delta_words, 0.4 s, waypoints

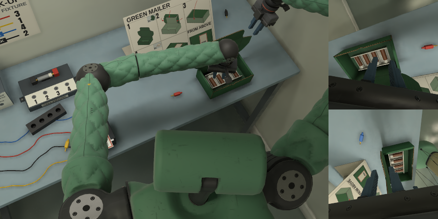R 456 1239 1007, -23 97 -12, 46 0 -89, 26. L 305 1310 812, 6 99 10, -100 5 8, 26. Base. Camera 2319, 5 90 44, 100 -6 0

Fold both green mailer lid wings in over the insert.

R right 0 L left 67 up 68 away 4 tipaway 5 cw 32 tipright 1 B500500500
